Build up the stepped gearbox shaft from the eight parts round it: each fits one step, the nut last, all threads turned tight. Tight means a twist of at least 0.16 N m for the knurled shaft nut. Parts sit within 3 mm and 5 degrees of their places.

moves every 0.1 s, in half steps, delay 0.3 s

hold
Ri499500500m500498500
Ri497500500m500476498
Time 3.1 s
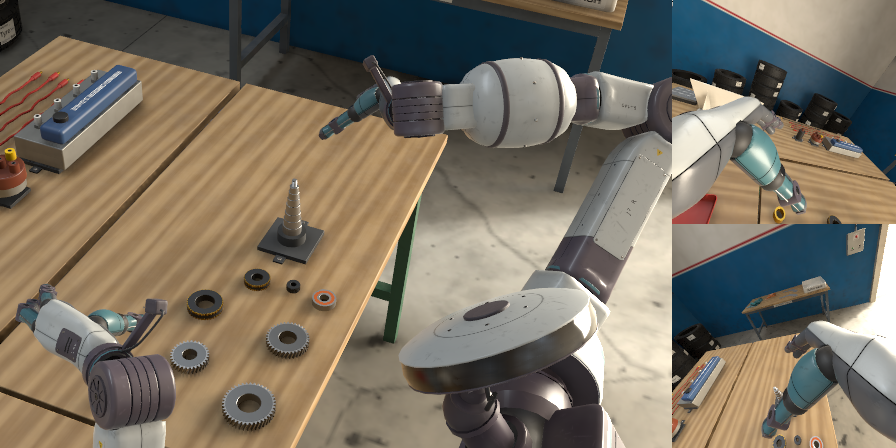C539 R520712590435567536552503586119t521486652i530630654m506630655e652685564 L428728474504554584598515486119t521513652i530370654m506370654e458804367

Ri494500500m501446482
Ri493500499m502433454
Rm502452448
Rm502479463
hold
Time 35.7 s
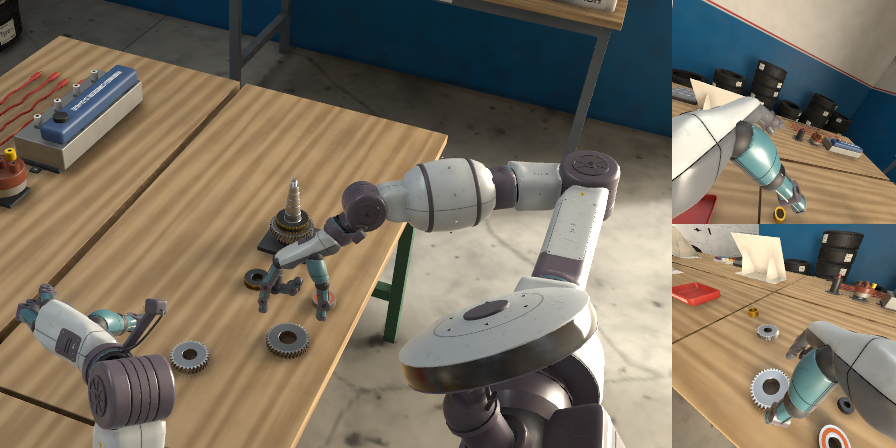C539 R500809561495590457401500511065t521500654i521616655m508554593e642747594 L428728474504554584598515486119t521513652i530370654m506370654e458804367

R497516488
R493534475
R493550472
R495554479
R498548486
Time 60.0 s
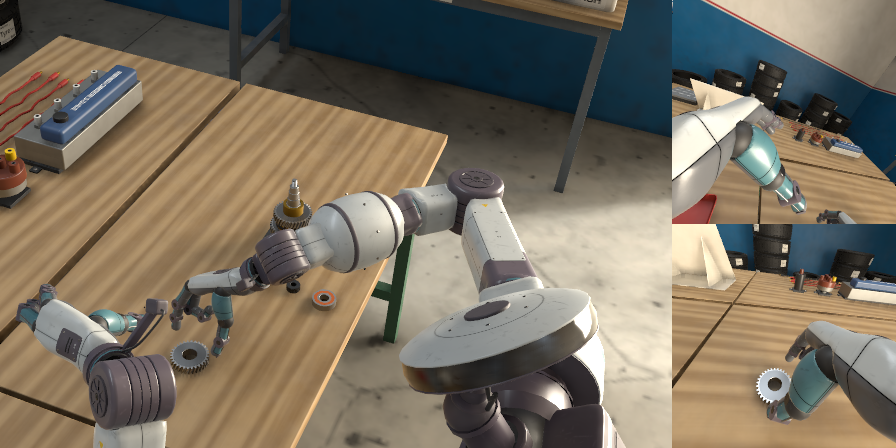C539 R454813542477592467419500559056t522506653i521610654m509555593e589767604 L428728474504554584598515486119t521513652i530370654m506370654e458804367

R500520500
hold
Rt499500500
hold
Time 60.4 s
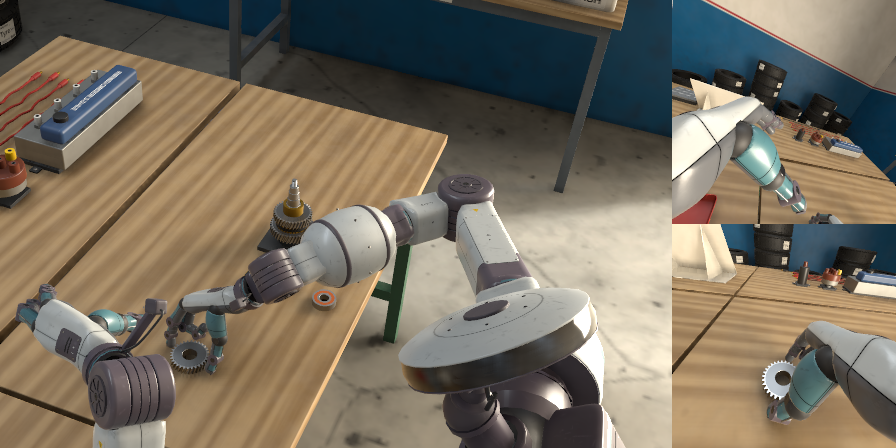C539 R452822540477592467419500559056t522506653i521610654m509555593e586771603 L428728474504554584598515486119t521513652i530370654m506370654e458804367

Rt499503500i500498500
R500502500502498501500t499506500i500494500
R500500500502496501500
Rt499506500i500494500
Rt499506500i500499500
hold
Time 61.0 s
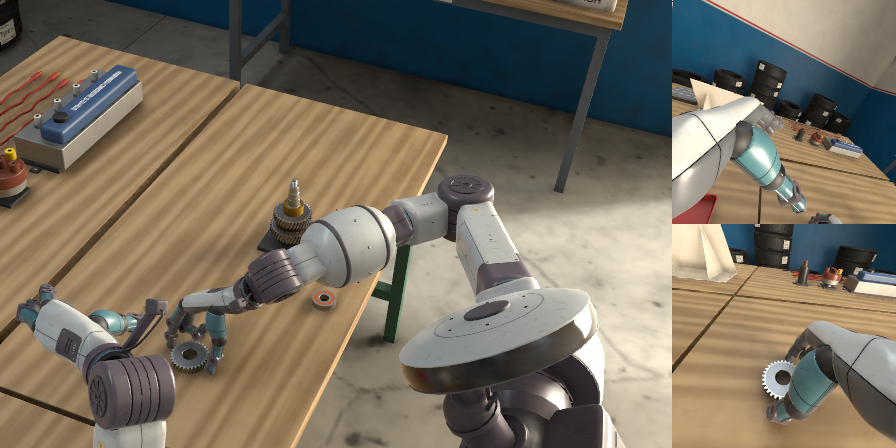C539 R452822540477592467419500558055t522506653i522607654m509555593e586771603 L428728474504554584598515486119t521513652i530370654m506370654e458804367

Rt499505500i500501500
Rt499506500i500493500
Rt500520499i502479499m500500497
Rt502533495i504466495m500499496
Rt502538493i505463493
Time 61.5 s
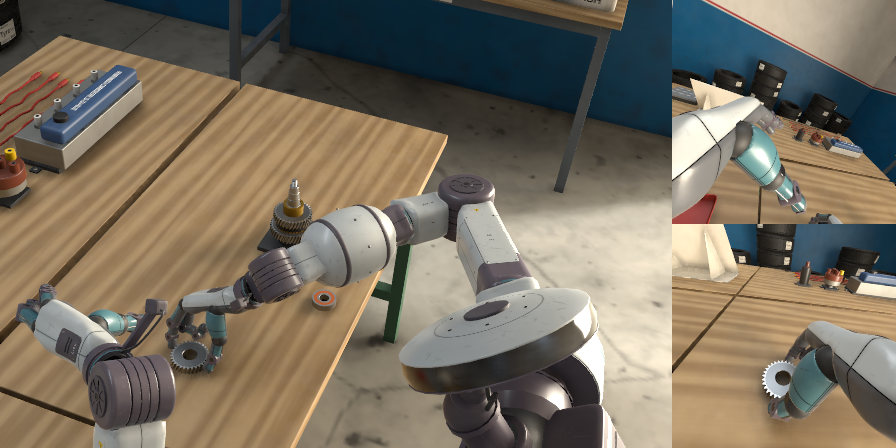C539 R452822540477592467418500557048t522512653i521605654m509555593e586771603 L428728474504554584598515486119t521513652i530370654m506370654e458804367

Rt502539493i505463493m500500496
Ri505462492m500500496
R500498500m500500496
R500482500m500500496
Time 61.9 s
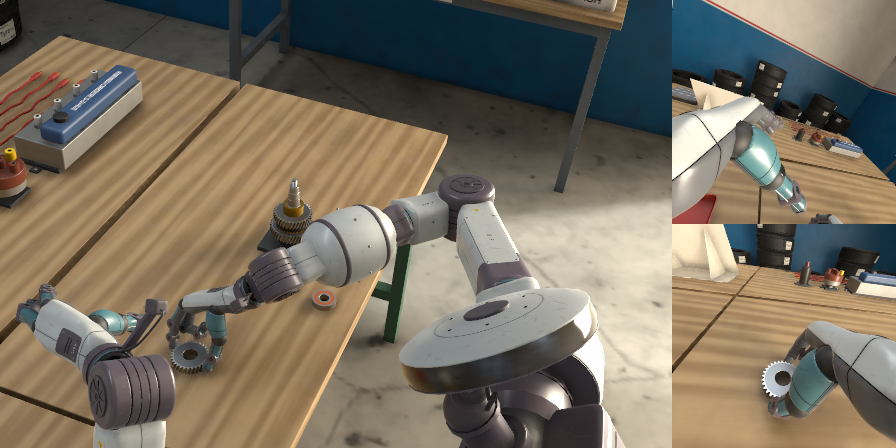C539 R452822540477592467418500557044t523513653i522602655m509554589e586771603 L428728474504554584598515486119t521513652i530370654m506370654e458804367

R500458500
R502426507500504500500t503539492m500500496
R511406516500510500500
R523402537500516500500m500501497
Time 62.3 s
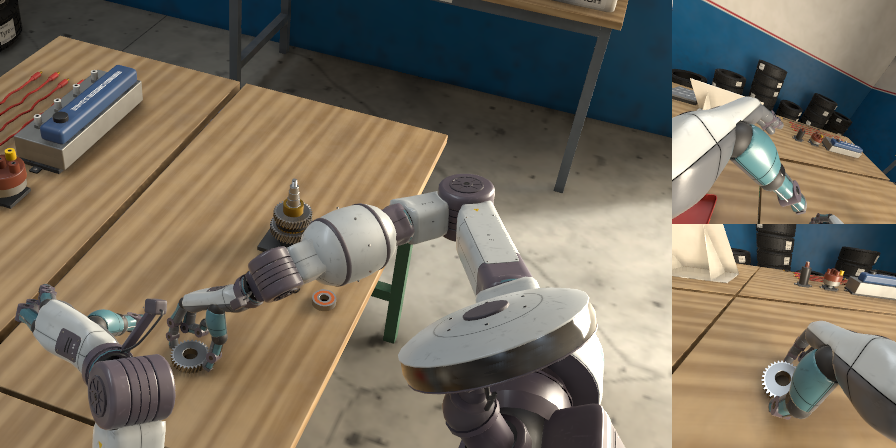C539 R452821540477592467418500557044t521513653i522602655m509554583e586770603 L428728474504554584598515486119t521513652i530370654m506370654e458804367

R533410557500518500500
R542428578500522500500
R547444587500522500500
R550458594500524500500
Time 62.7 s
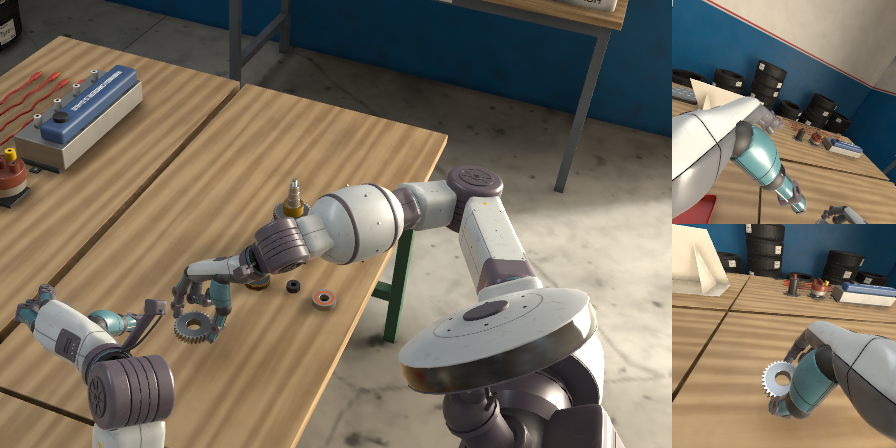C539 R454803546475592469423500564044t521514653i522602655m509555580e588766604 L428728474504554584598515486119t521513652i530370654m506370654e458804367

R551462595500526500500
R551464595500526500500
R551464595500526500500
R551464595500526500500
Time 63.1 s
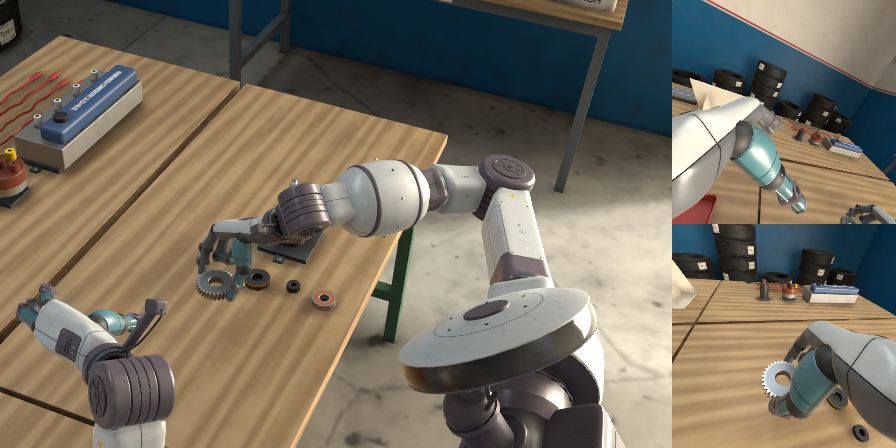C539 R464792564469592474435500576045t521514653i522602655m509555579e602759604 L428728474504554584598515486119t521513652i530370654m506370654e458804367

R551464595501526498500
R551464595501526498500
R550464594500526500500e547484490
R550464594500526500500e541490488
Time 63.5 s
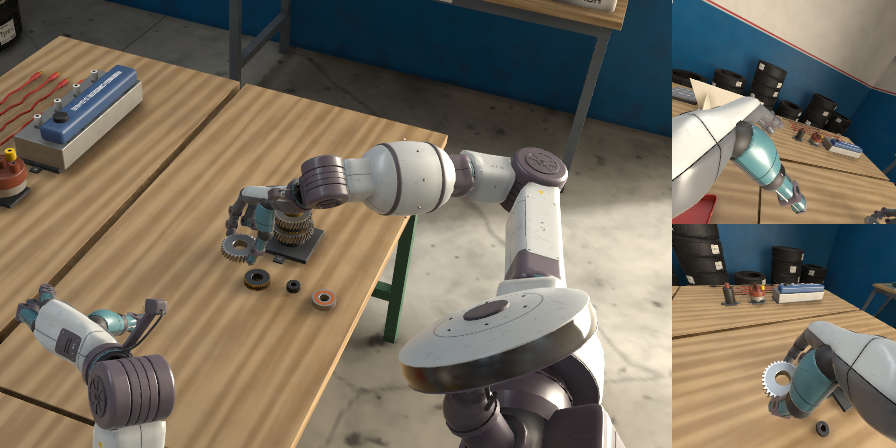C539 R474785585465591480450500587045t521514653i522602655m509555579e617752602 L428728474504554584598515486119t521513652i530370654m506370654e458804367

R550462594500526500500t505538492i504462492m500501499e536492489
R551468595501524498500
R550472594503522500500
R549482591503520500500
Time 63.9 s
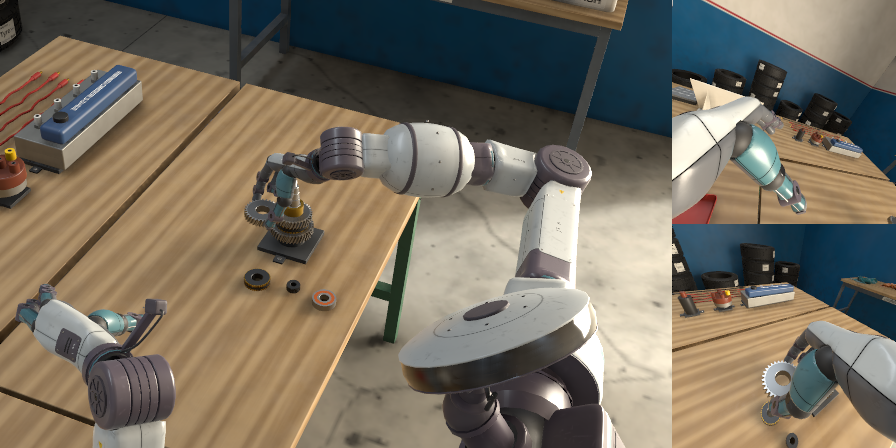C539 R484778605462591486467501594045t522514653i522602655m509555579e627748600 L428728474504554584598515486119t521513652i530370654m506370654e458804367

R547492585500518500500
R536502566500512500500
R522506544t501538493
R511506523503502500500
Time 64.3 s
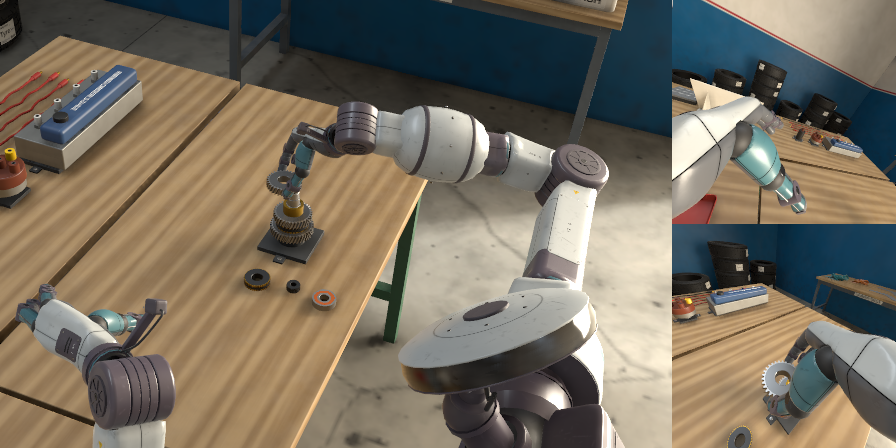C539 R494774625461592492482500598045t524514653i521602654m509556578e634746597 L428728474504554584598515486119t521513652i530370654m506370654e458804367

R506502509
hold
hold
hold
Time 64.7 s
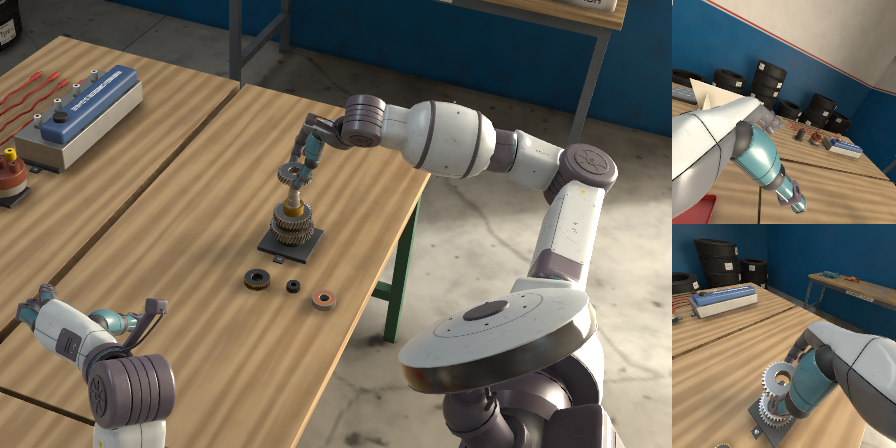C539 R498775633460592494486500599045t523514653i521602654m509556578e638744596 L428728474504554584598515486119t521513652i530370654m506370654e458804367

R500508500e499510502
R500520503e503506500
R500532503
R502542501
R500544500
